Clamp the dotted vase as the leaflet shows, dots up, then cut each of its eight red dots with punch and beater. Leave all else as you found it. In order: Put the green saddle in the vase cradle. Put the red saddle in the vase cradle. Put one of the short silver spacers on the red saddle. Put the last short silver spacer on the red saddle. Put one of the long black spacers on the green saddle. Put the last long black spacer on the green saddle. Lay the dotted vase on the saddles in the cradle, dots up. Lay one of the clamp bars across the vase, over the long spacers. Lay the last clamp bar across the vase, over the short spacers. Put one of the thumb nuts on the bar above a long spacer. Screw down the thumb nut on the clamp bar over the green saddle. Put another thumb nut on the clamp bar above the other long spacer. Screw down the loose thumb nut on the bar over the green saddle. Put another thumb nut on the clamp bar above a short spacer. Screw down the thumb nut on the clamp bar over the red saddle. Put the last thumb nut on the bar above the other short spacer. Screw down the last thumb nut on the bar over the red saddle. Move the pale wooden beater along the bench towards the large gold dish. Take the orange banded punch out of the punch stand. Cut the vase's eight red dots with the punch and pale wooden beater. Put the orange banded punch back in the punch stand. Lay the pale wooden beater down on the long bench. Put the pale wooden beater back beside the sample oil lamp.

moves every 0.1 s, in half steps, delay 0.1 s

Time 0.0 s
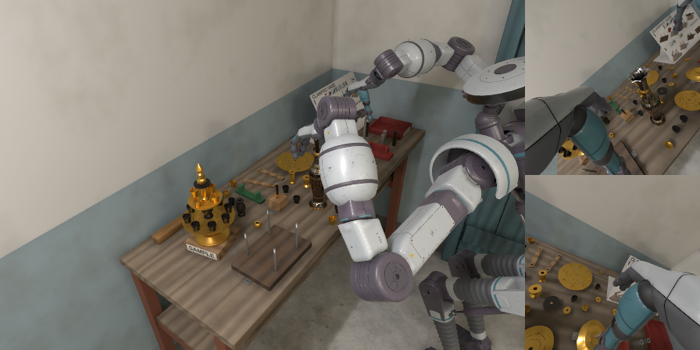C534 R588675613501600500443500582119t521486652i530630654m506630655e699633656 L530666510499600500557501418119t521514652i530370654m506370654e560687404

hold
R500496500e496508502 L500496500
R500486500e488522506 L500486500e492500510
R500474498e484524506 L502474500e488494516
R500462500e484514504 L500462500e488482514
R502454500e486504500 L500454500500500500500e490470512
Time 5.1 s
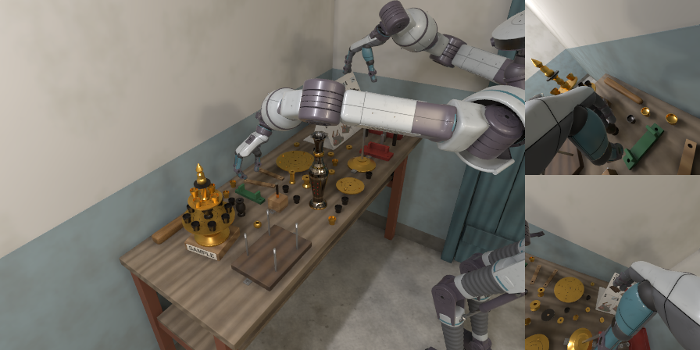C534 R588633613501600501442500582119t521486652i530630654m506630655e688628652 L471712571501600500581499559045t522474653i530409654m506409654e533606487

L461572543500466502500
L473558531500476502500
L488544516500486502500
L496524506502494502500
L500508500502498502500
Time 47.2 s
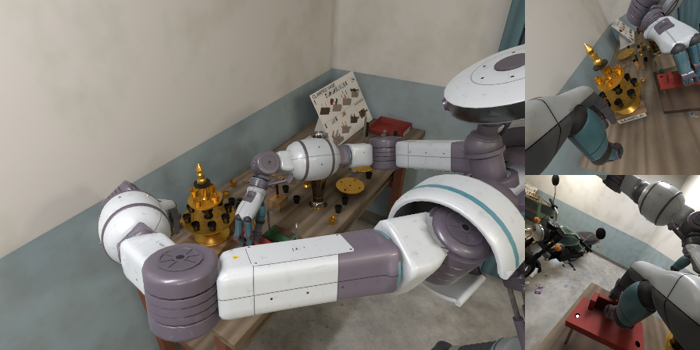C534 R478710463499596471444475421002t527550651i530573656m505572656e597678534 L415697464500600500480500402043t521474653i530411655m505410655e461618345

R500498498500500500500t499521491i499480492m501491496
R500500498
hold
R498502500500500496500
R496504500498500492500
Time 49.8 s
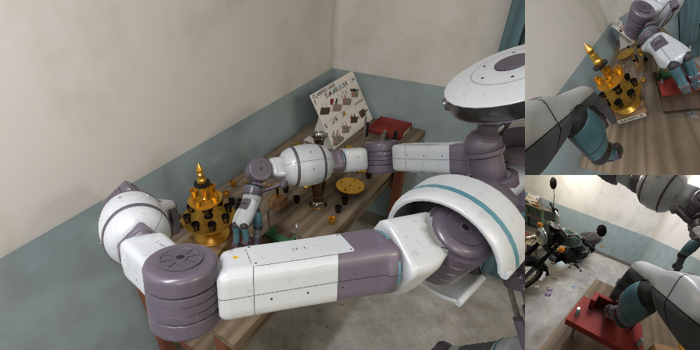C534 R477717463509594468443479421002t527550651i529574656m505572656e593679530 L415697464500600500480500402043t521474653i530411655m505410655e461619345

R500512500
R500512500t502523490i500480493m501493497
R500510500
R500512500
R500512500
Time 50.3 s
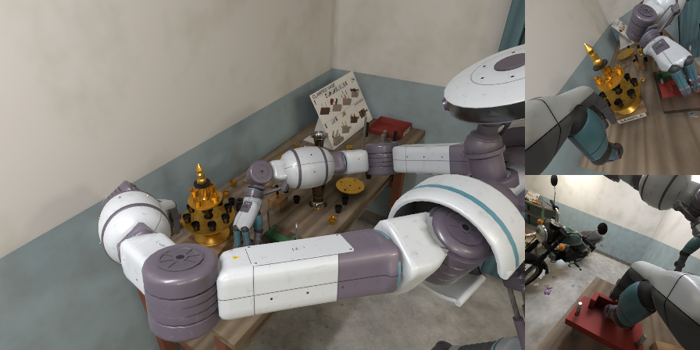C534 R477720463508595469443479421002t528551651i529574656m506572656e594681530 L415697464500600500480500402043t521474653i530411655m505410655e461619345

R500512500
R500512500
R500512500
R500512500t502524489
R500510500
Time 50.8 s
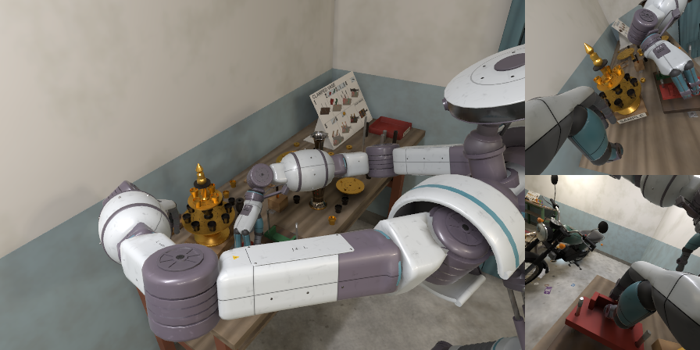C534 R477723463508595469443479420002t528551651i529574656m506572656e594682529 L415697464500600500480500402043t521474653i530411655m505410655e461619345

R500512500
R500512500
R500512500
R500510500
R500512500
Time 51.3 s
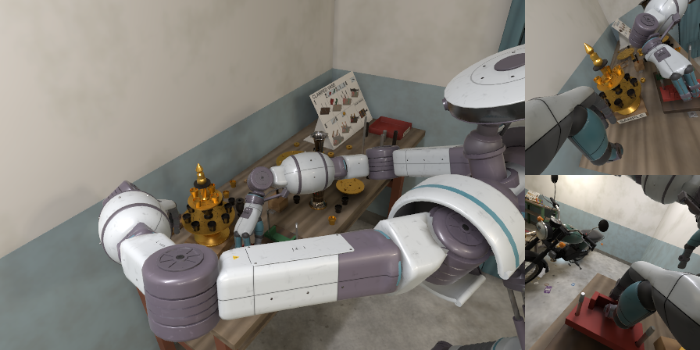C534 R477726463508595469443479421002t528551651i529574656m506573656e594684528 L415697464500600500480500402043t521474653i530411655m505410655e461619345

R500512500
R500512500502502498500
R500512500
R500510500
R502510500e500500500
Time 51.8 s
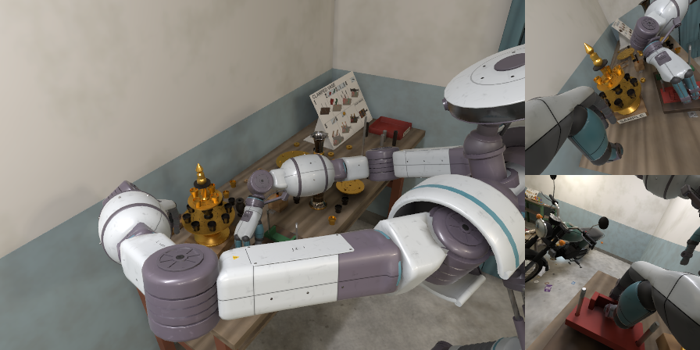C534 R477729463509595470443480421002t528551651i529575656m506573656e594685528 L415697464500600500480500402043t521474653i530411655m505410655e461618345

R500510500e500498500
R500512500500500500500e500502500
R500512500
R500512500
R500510500
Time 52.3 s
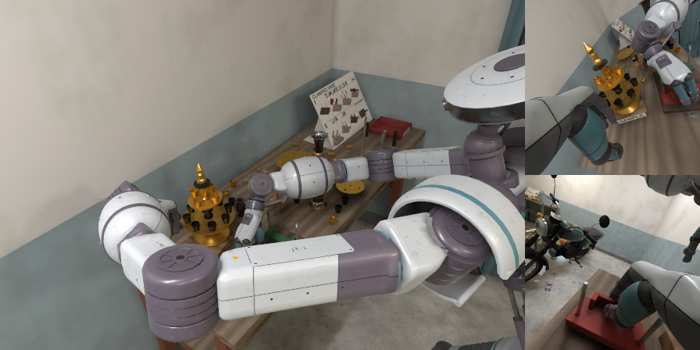C534 R477732463509595470443480420002t528551651i529575656m506573656e594686527 L415698464500600500480500402043t521474653i530411655m505410655e461619345

R502510500
hold
hold
R500500500
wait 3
Rt501520492i500482494m500494498
Rt501508497i500492498m500497499
Rt500499500i499500500m500500499
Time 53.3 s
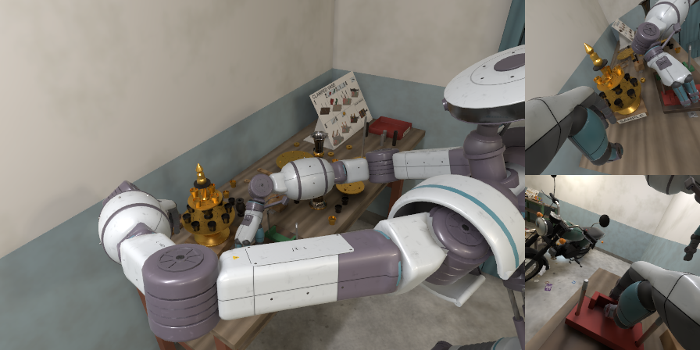C534 R477733463509595470443480421002t528551651i529575657m505573656e594686527 L415697464500600500480500402043t521474653i530411655m505410655e461619345

Ri500501500m500501500
hold
Rt500500499i500501500m500501500
Rt500498500i500502500m500502500
Rt499493500i500507499m500506499
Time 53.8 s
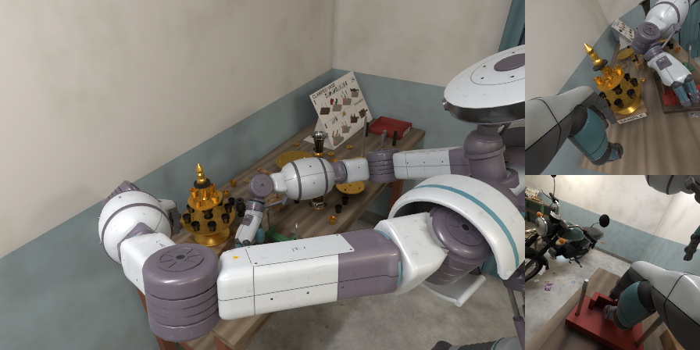C534 R477733463509595470443480421007t528549651i529577657m505575656e594686527 L415697464500600500480500402043t521474653i530411655m505410655e461619345

Rt496485502i500508499m500508499
Rt494481502i500505498
Rt492480502m500503499
Rt492481502i501499499
R500504504t492482502
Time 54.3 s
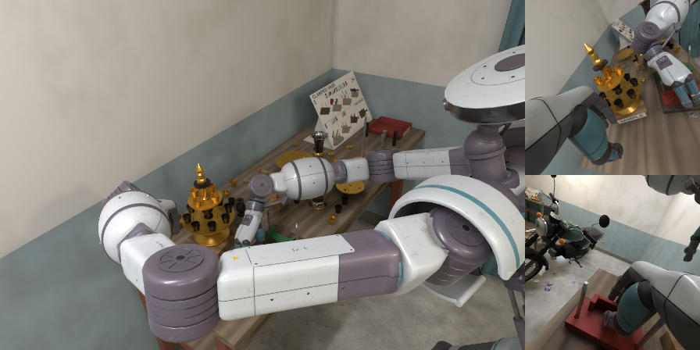C534 R477733463509595470443480421024t525538651i529583655m505583655e594686527 L415697464500600500480500402043t521474653i530411655m505410655e461619345

R500486504t493483502
R500462504t493484502
R500434504t498495501
R500416500t503505500i500503500m500504500e494458518
R504406496500502500500t504509500e497450524
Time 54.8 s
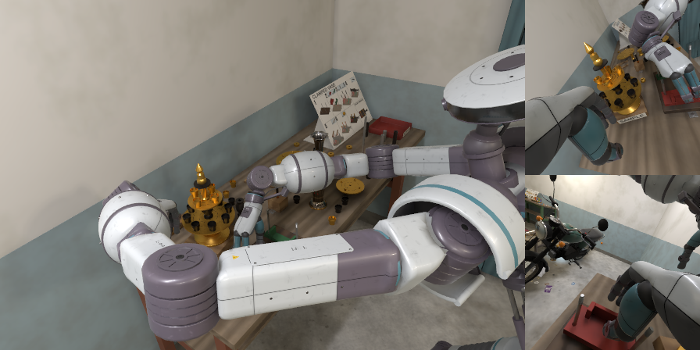C534 R477723463509595470442480421042t517520654i530583655m505582655e594683529 L415697465500600500480500402043t521474653i530411655m505410655e461619345

R510406494502506498500t504508500e503450526
R534420493506516496500e529454541
R562432495510528496500e559450559
R588454506512534494500e586452570
R603468522512532496500e598456568
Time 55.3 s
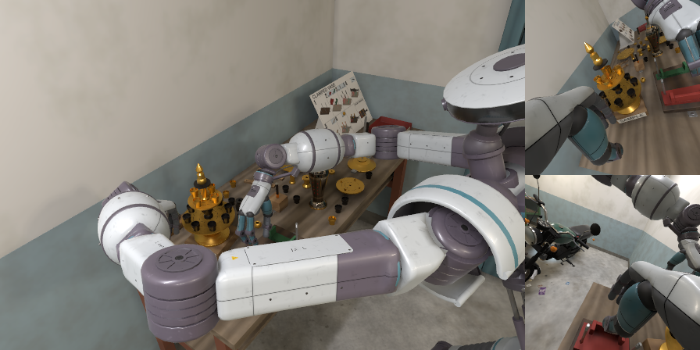C534 R487702462507597475431487429036t521529654i530586655m505586655e599670539 L414698464500600500480500402043t521474653i530411655m505410655e461619345

R607486536510530496500e607466560
R601492546510528496500e609470552
R597500552508526496500e609476542
R595506558508524496500e611482536
R593506562508524496500e613484528
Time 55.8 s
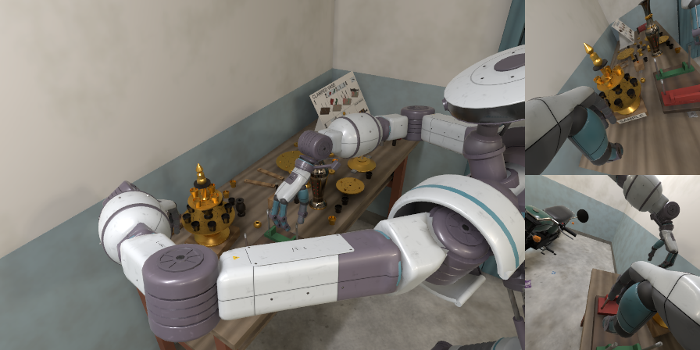C534 R514700474504598483414495450036t521530654i530586655m505586655e628660554 L415697464500600500480500402043t521474653i530411655m505410655e461619345

R591508566508522496500e615486521
R588508568506520498500e614486515
R586512572506520498500e616488509
R584514574506520498500e616488501
R582512574508518498500e616486495
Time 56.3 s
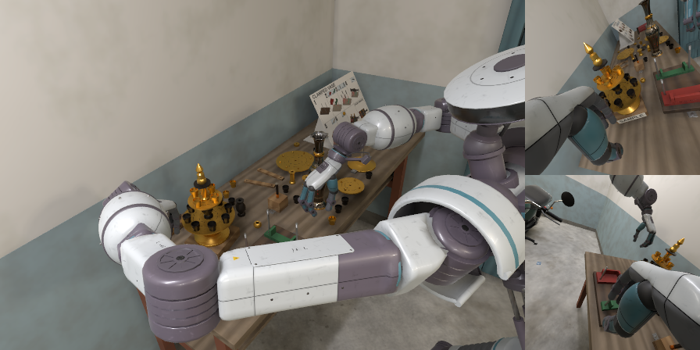C534 R537702492502599489405499468036t521530654i530586655m505586655e659657559 L415697464500600500480500402043t521474653i530411655m505410655e461619345

R582514576506518498500e614486489
R580514578506518498500e614484485
R578514580506518498500e610484480
R576514582506518500500e605482474
R574516582504516500500e601480470
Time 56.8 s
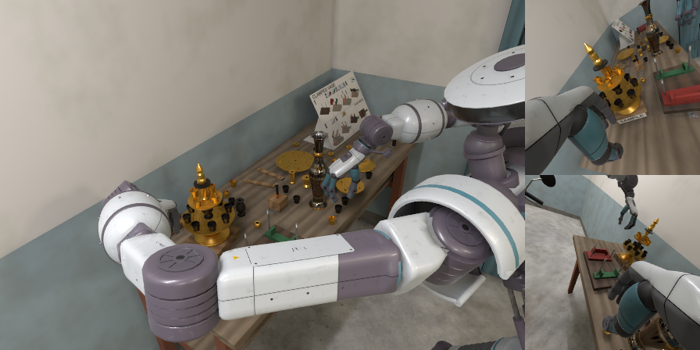C534 R558705513501600494401500485036t521530654i530586655m505586655e690653556 L415697464500600500480500402043t521474653i530411655m505410655e461619345

R574516584504516500500e595480466
R572514586506516500500e589478464
R572516586504516500500 L500502500
R570516586504516500500
R568516589504516500500
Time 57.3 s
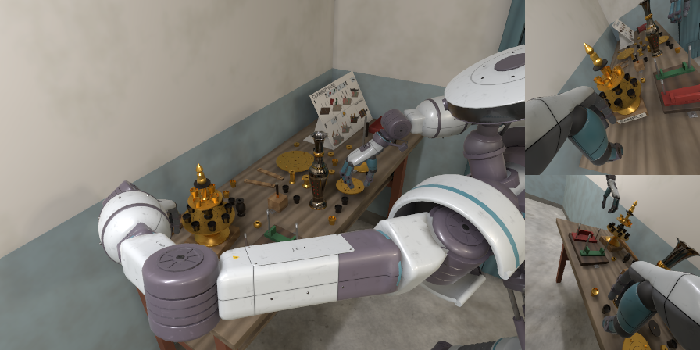C534 R577710536500600497400500500036t521530654i530586655m505586655e715648546 L415697464500600500480500402043t521474653i530411655m505410655e461619345

R566514591504516500500
R564514593504516500500
R562514593504516500500
R562514593504516500500
R562514595504516500500
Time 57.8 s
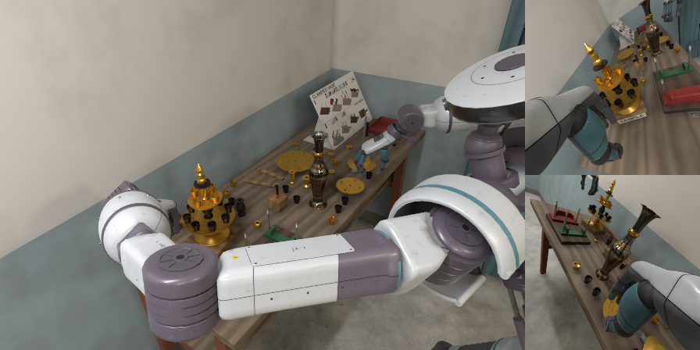C534 R595714560499600500401499514036t521530654i530586655m505586655e731644537 L415697464500600500480500402043t521474653i530411655m505410655e461619345

R560512595504514502500
R558512597502514502500
R556512597502516502500
R554512599502516500500e510488494
R552512599502514500500
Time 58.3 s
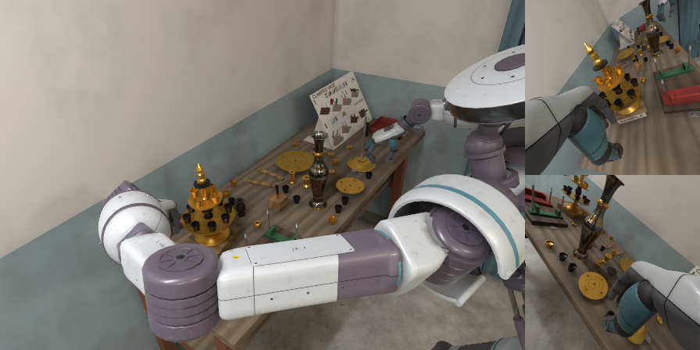C534 R610717585498600502404497528036t521530654i530586655m505586655e737641532 L415697464500600500480500402043t521474653i530411655m505410655e461619345

R550508601504514502500
R548510599504514502500
R548508601502516500500
R544508603502516500500
R542508605502514502500
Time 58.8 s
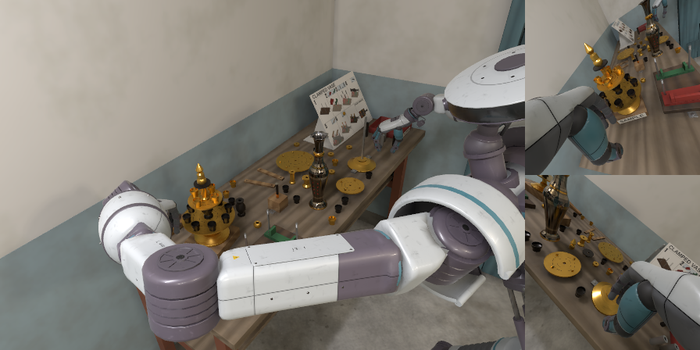C534 R623719612497600503408496540036t521530654i530586655m505586655e736641533 L415697464500600500480500402043t521474653i530411655m505410655e461619345

R540506605502514502500
R536506605502514500500
R534504607502516500500e459512529
R530502607500516500500e451514531
R526500609500516502500e441516537
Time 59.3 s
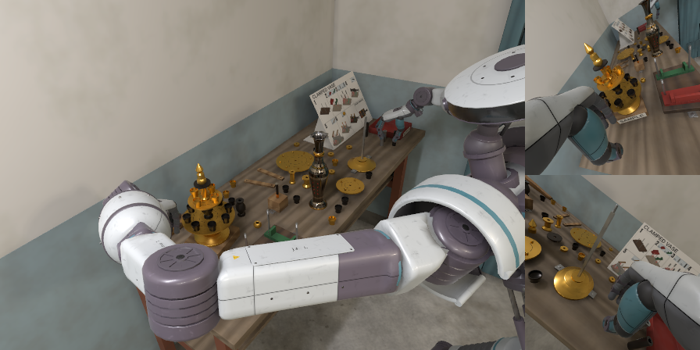C534 R633721641496600503415495552036t521530654i530586655m505586655e728645539 L415697464500600500480500402043t521474653i530411655m505410655e461618345

R520502604500516502500
R514500596502516500500
R505506568502512500500
R501514538502508498500
R500514514502506498500
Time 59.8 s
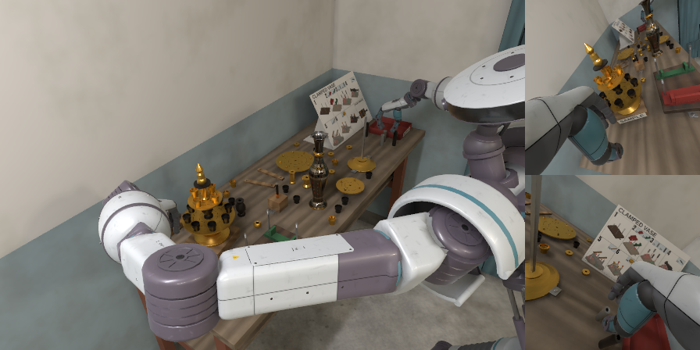C534 R637721663494600503421494561036t521530654i530586655m505586655e712650548 L415697464500600500480500402043t521474653i530411655m505410655e461619345

hold
R500502500
hold
R498502500
R492512502
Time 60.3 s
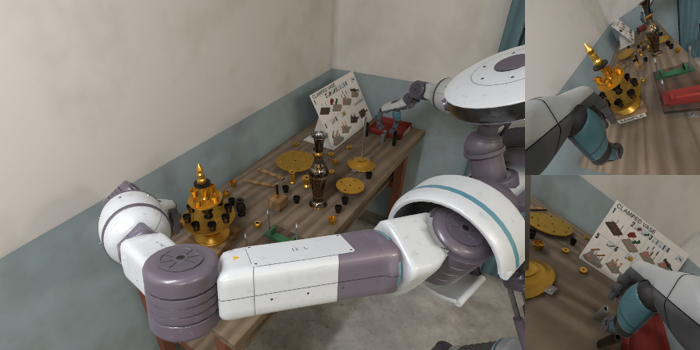C534 R637723665495600504423494563036t521530654i530586655m505586655e710651549 L415697464500600500480500402043t521474653i530411655m505410655e461619345

R486526504502498502500
R486538504
R490544504
R496538504
R498530502
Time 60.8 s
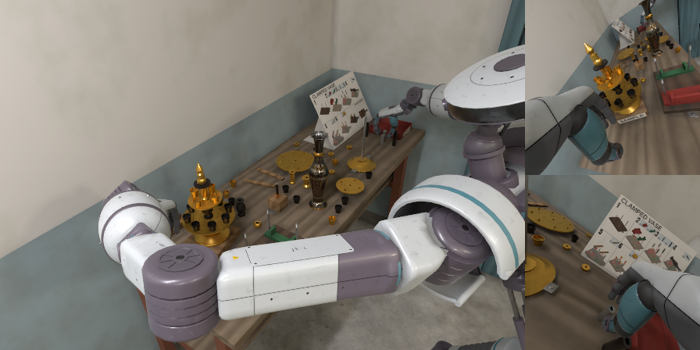C534 R634732666494600504422493563036t521530654i530586655m505586655e706655549 L415697464500600500480500402043t521474653i530411655m505410655e461619345

R500516500
hold
hold
Rt500503500i500499500m500499500
Rt500506500i500495500m500495500
Rt500506500
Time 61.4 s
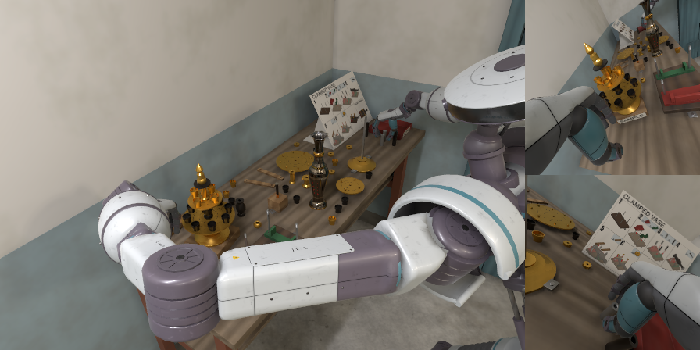C534 R634734666494600505422493563036t521530654i530586655m505586655e705657549 L415697464500600500480500402043t521474653i530411655m505410655e461619345

Rt500506500i500495500m500495500
Rt500506500i500495500m500495500
Rt500506500i500495500m500495500
Rt500506500i500494500m500495500
Rt500506500i500494500m500494500
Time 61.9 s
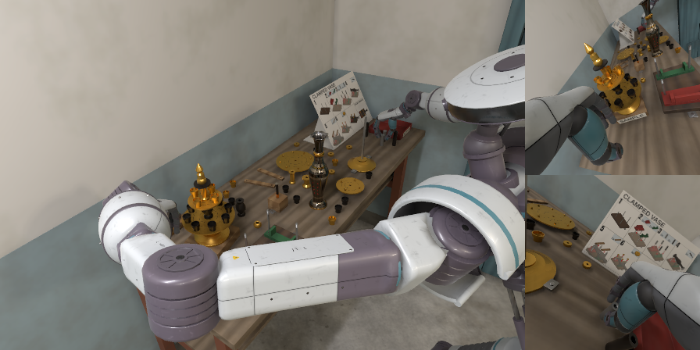C534 R634734666494600505422493563018t522539654i530578655m505578655e705657549 L415697464500600500480500402043t521474653i530411655m505410655e461619345

Rt500506500i500494500m500495500
Rt500501500i500494500m500494500
Rt500503498i500498499m500499499
Rt500509497i499495498m501498499
Rt501516495i499493497m501498498
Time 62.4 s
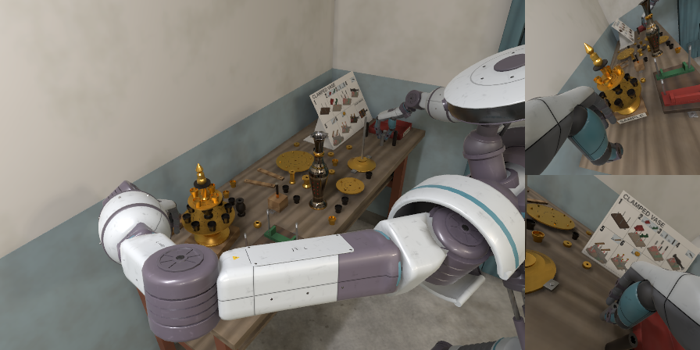C534 R634734666494600505422493563009t522542654i530572655m505572655e705657550 L415697464500600500480500402043t521474653i530411655m505410655e461619345

Rt501516495i499491497m501496498
Rm500495498
hold
hold
R498482492
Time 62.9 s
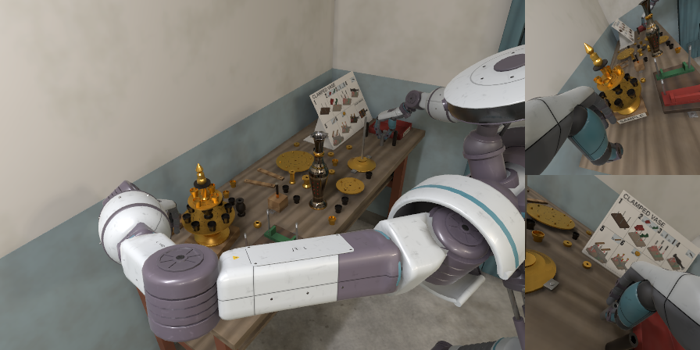C534 R634734666494600505422493563007t522545653i530572655m506573655e705657549 L415697464500600500480500402043t521474653i530411655m505410655e461619345

R498464480502498500500
R493460450502496500500e556464481
R486470418502494500500
R478472400504494500500
R474474393502492500500
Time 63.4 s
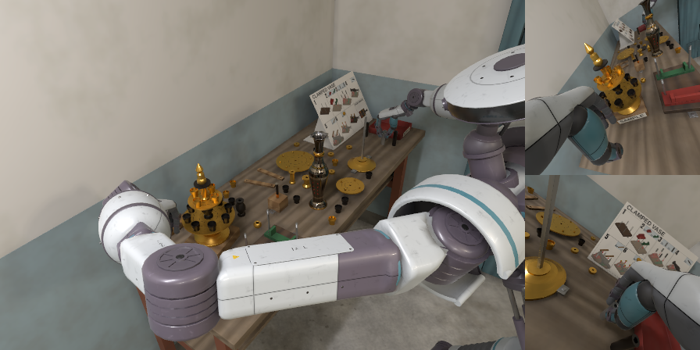C534 R633728656495600506421492561007t522545653i530572655m505573655e716650545 L415697464500600500480500402043t521474653i530411655m505410655e461619345

R468476391502492502500
R464478391502494502500
R460478393500494502500
R458476395500494500500
R456476395500492500500
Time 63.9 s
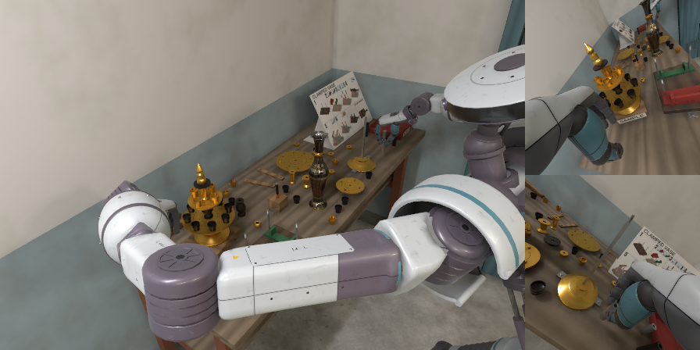C534 R625722628494599509418490556007t522545653i530572655m505573655e732643536 L415697464500600500480500402043t521474653i530411655m505410655e461619345

R454478395500492500500
R450480397500494500500
R446480399500494500500
R446480399500492500500
R444478401500492500500e500492502
